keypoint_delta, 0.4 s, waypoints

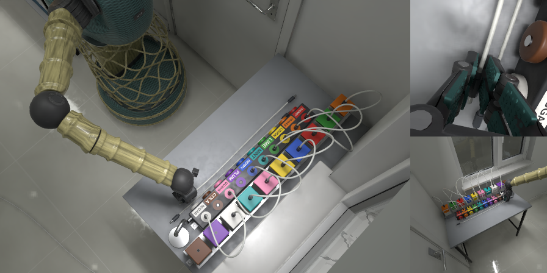R -105 1594 283, 4 100 -5, 65 -6 -75, 14. Base. Camera 1630, -2 95 32, 100 2 0

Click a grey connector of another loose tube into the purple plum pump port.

R506461539540495449505489463 B500500500
